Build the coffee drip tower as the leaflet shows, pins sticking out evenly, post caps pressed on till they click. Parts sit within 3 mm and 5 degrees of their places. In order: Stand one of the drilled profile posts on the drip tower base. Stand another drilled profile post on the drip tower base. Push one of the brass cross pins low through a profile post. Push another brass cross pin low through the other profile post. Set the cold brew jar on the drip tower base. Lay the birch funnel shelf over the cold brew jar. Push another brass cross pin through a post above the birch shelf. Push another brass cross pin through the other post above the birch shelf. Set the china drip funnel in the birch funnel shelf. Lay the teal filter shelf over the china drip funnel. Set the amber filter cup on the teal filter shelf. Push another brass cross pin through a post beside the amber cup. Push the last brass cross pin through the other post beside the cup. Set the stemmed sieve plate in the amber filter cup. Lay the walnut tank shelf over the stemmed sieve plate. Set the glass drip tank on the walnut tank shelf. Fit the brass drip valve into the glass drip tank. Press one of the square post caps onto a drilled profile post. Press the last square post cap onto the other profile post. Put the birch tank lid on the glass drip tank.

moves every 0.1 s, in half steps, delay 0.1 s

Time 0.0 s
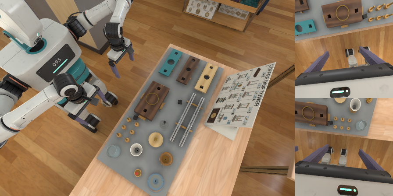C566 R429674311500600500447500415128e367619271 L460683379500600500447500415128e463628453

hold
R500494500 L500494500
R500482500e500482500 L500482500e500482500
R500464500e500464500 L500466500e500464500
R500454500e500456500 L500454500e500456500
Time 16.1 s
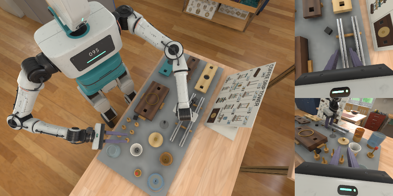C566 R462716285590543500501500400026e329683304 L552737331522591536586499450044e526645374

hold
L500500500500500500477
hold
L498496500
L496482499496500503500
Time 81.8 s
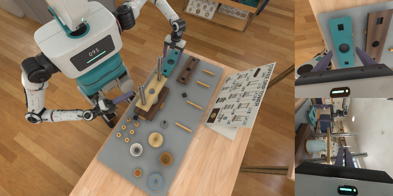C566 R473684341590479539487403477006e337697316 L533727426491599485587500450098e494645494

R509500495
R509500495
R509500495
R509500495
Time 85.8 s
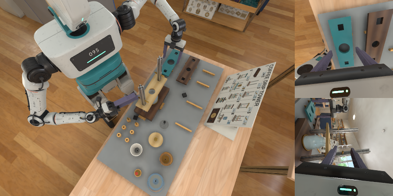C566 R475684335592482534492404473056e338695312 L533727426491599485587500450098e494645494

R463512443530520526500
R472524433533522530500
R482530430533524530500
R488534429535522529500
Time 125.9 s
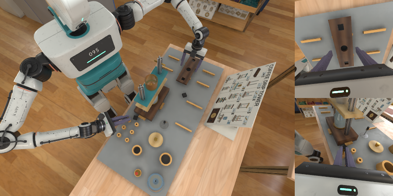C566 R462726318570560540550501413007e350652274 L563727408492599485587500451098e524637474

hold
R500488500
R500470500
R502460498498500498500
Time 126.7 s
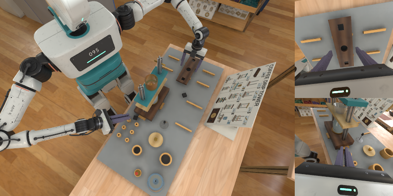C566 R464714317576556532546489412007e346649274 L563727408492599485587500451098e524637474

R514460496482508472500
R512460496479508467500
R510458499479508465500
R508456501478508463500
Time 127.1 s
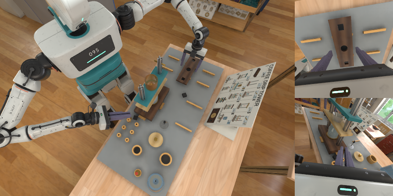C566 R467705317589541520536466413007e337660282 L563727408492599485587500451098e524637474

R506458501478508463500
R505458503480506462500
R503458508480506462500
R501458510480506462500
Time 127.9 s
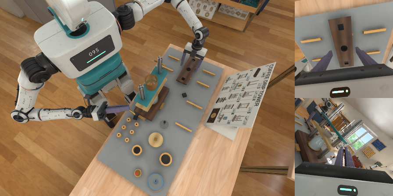C566 R468684322599486507495430429007e326692322 L563727408492599485587500451098e524637474

R496438531481502452500
R498432539481500450500
R501426550483496452500
R505424558486492460500
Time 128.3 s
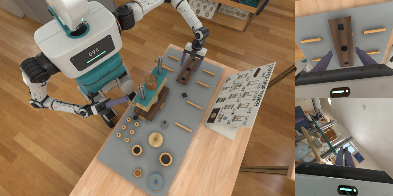C566 R467669330587453511468427440007e336702342 L563727408492599485587500451098e524637474

R512434555492490473500
R517452544498488486500
R517470530501490496500
R514484516502494502500
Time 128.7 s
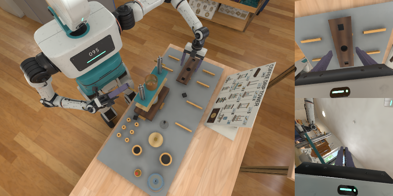C566 R470658340579442519463430440007e344706342 L563727408492599485587500451098e524637474

R511494506
R506498501
R504500499
hold
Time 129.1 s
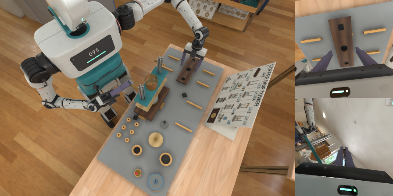C566 R472657341579443520464430439007e345707341 L563727408492599485587500451098e524637474

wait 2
R504500497500500502500
R509500495
R511500494500500502500
R509500495
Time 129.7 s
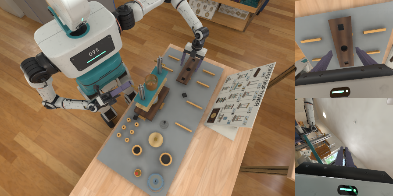C566 R474657340580443519465429439007e347707339 L563727408492599485587500451098e524637474

R509500495
R511500492
R511500494
R509500495
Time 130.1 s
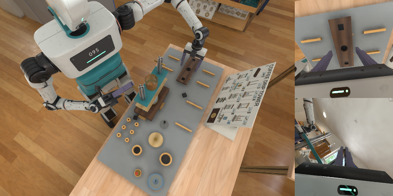C566 R476657338580444519465429438007e349708338 L563727408492599485587500451098e524637474

R509500495
R509500495
R509500495
R509500495
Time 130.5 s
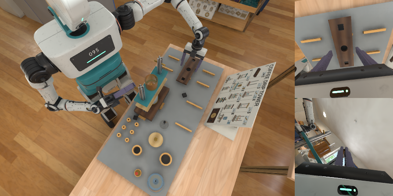C566 R478657337580444519465429439007e351708337 L563727408492599485587500451098e524637474

R511500494
R511500494
R509500495
R509500495
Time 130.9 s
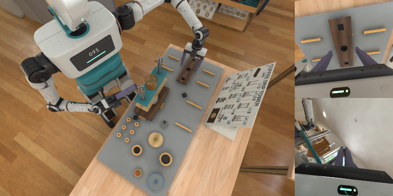C566 R480657336580444519465429439007e353709335 L563727408492599485587500451098e524637474

R509500495
R509500495
R509500495
R509500495
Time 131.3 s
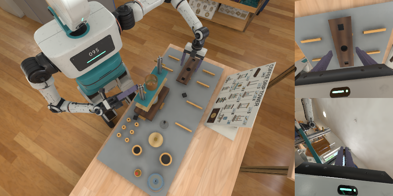C566 R482657335580444519465429438007e355709334 L563727408492599485587500451098e524637474

R509500495
R511500494
R511500494
R508500497
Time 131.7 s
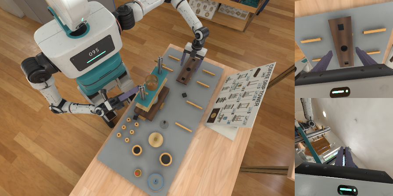C566 R484657334580444519465429438007e358710333 L563727408492599485587500451098e524637474

hold
hold
hold
R502500500500500500527
hold
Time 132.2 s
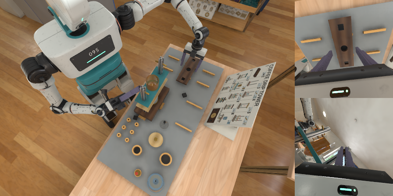C566 R485657333580444519465429438007e358710333 L563727408492599485587500451098e524637474

hold
hold
hold
hold
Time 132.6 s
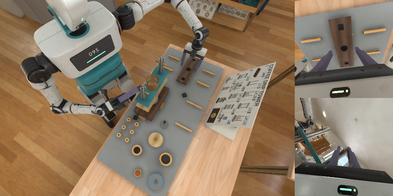C566 R485657333580444519465429438034e358710333 L563727408492599485587500451098e524637474

R498500500
R492500503
R489500508
R483500511
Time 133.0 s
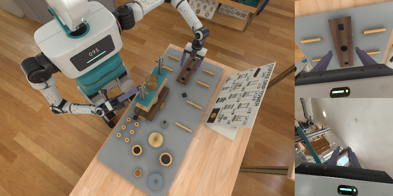C566 R484657334580444519465429438034e357709334 L563727408492599485587500451098e524637474

R473500512500500502500
R455500513501500506500
R444506506504502512500
R458514478506504525500
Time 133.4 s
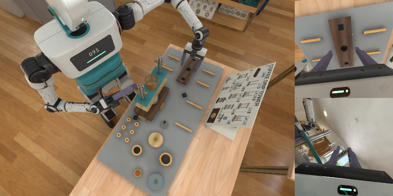C566 R475657336583448518469428438034e346706335 L563727408492599485587500451098e524637474

R483522450508504539500
R510530432511502545500
R530536427511502547500
R535536434509500545500
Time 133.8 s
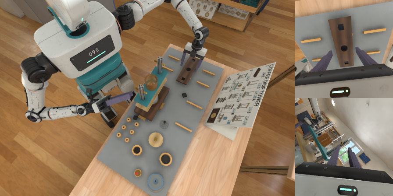C566 R476664323596476514491426433034e337692309 L563727408492599485587500451098e524637474

R533536447508498541500
R532538455508498537500e531406396
R533536461507498535500e538412418
R532538467507496535500e544410427
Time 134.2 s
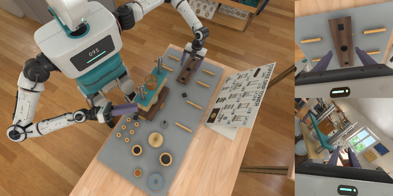C566 R483672313599504515513432428034e343672284 L563727408492599485587500450098e524637474

R532538469508494537500e549408436
R534542473508494537500
R535542479508492537500
R530538483507494533500e563408464
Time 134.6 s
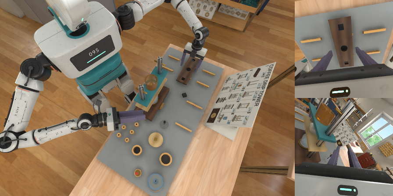C566 R490681307593529520534443425034e356651272 L563727408492599485587500451098e524637474

R523528489506496525500e554432480
R518526497505494521500e551440486
R518524497505496519500e553432490
R516524500505496519500e558422495 Le502496500
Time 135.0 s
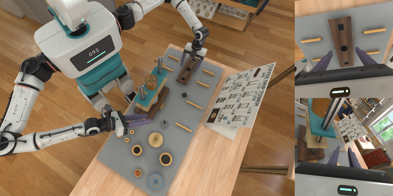C566 R495688305586544525546453424034e367637268 L563727408492599485587500451098e524636474

R517524493505496519500e561422501 Le500500500
R520530487505496521500e555464504
R525534492506496525500e545514501
R524536500508494525500e543532502
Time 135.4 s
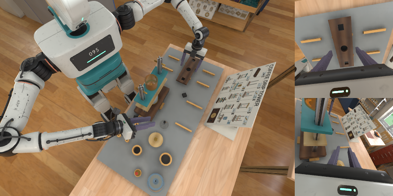C566 R499694303577556530555465424034e379630268 L563727409492599485587500451098e524637474

R524538500508494525500
R535556505509490535500
R546574509512488543500
R545572516511490537500
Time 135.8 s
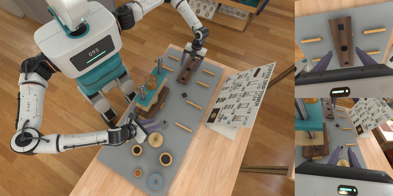C566 R507706304558571540567487427034e396638272 L563727408492599485587500451098e524637474

R535560515506494525500
R524540511502498514500
R513524506501500508500
R508516503501500504500e516500510
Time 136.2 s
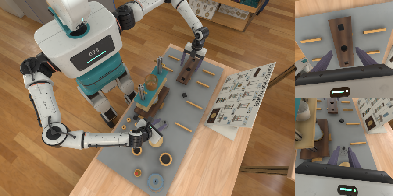C566 R513716307546576545571499429034e409644278 L563727408492599485587500451098e524637474

R506510501500500502500
hold
hold
hold
R507516505
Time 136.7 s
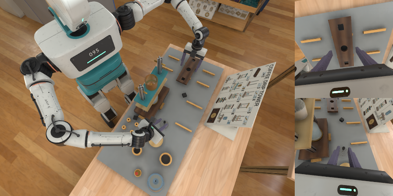C566 R514717307545576546571500429034e411644279 L563727408492599485587500451098e524637474

R512532512498500502500
R514534514
R512526512
R509518509
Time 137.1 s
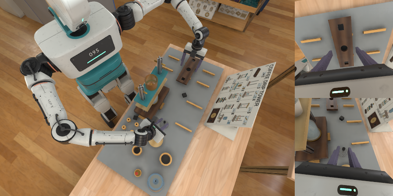C566 R516723310544577545571501430034e415648282 L563727408492599485587500451098e524637474

R507512505
R504506501
hold
hold
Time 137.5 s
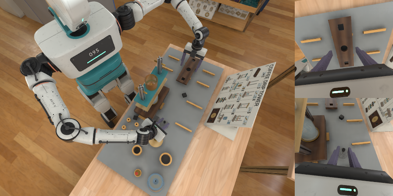C566 R517725311545577545571500429034e416649283 L563727408492599485587500451098e524637474

R498500500500500500466
hold
R500500500
hold
hold
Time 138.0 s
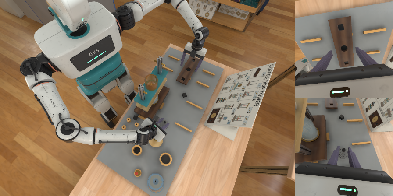C566 R517725311545577545571500429025e416649282 L563727408492599485587500451098e524637474

hold
R500496500
R498476500
R496452501
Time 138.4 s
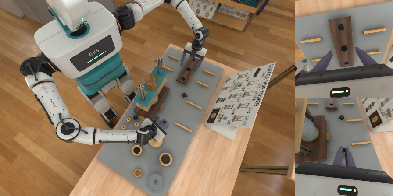C566 R517724311544577545571500429012e415648282 L563727408492599485587500451098e524637474

R494426503502502500500e487450484
R491408505e483436482
R487400508502500500500e479438483
R485400510504500499500e476446485
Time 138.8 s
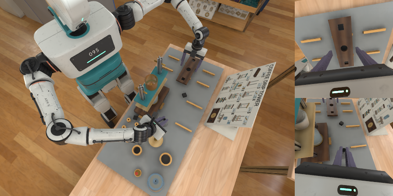C566 R515707312545577545570500429012e411635278 L563727408492599485587500450098e524637474

R486398512504502501500e480444491
R488398516504502501500e481446495
R489400520504500501500e488448500
R491400522504500499500e486448502
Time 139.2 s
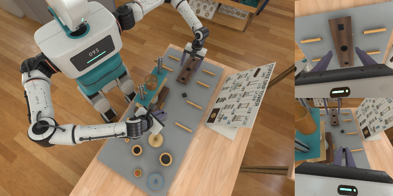C566 R513685315546576546569503428012e407623277 L563727408492599485587500451098e524637474

R492402527e489450506
R491404534502500500500e493450509
R490408542e496448513
R489414548e496448517
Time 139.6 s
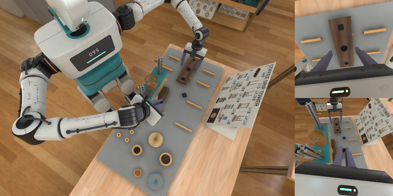C566 R511663321546575547569503427012e405611279 L563727408492599485587500451098e524637474

R485424563
R478438572498498500500
R469462579496496501500
R464486582496496499500e490458518
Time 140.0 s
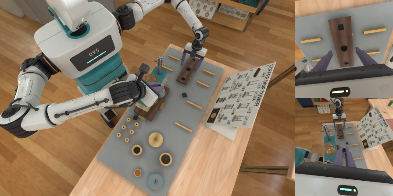C566 R507648335546576547569503428012e404601283 L563727408492599485587500451098e524637474

R466504568496498499500
R471512549496498501500
R480514529
R488514516500498500500
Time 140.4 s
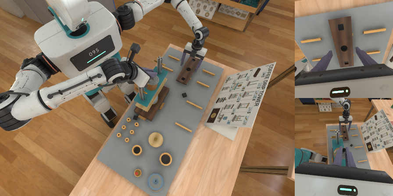C566 R500649349545577545570500429012e402596285 L563727408492599485587500451098e524637474

R495510507
R498506502
R498504502
hold
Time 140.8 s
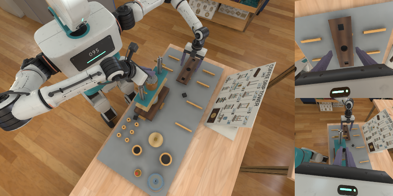C566 R499651351545577545571500429012e402596285 L563727408492599485587500451098e524637474

hold
hold
R500508500 L502518500500500500503
R498520500498500500500 L504534499
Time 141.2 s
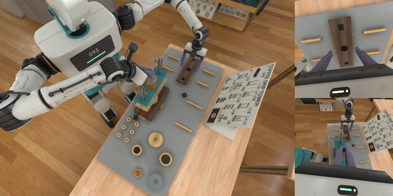C566 R498652351545577545571500429012e402596285 L563729408492599485587500451098e525637474

R498528500 L502536500500502500500
R500530500e504504499 L502530498
R500536500e506506499 L500522500
R500540500e508510497 L500514500
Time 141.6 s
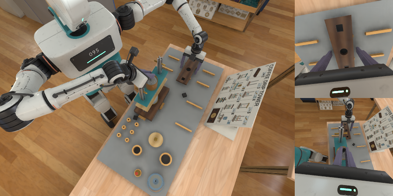C566 R498659351545578544571499429012e403598284 L563736408491599485586500450101e527637471

R500540500e508512497 L500506500
R500534500e506510497
R500522500
R500512500
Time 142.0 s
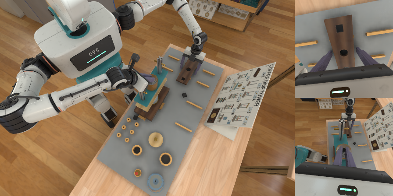C566 R498666351545577544571499429012e404600284 L563736408492599485586500450101e527637471

hold
hold
hold
hold
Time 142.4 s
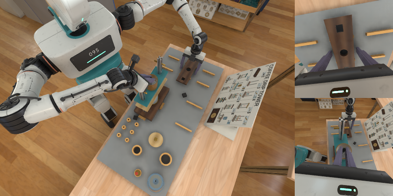C566 R498667351545577544571499429012e404600283 L563736408492599485586500450101e527637471

R500500500500500500510 L500500500500500500460
R500500500500500500508 L500500500500500500460
L500500500500500500460
hold
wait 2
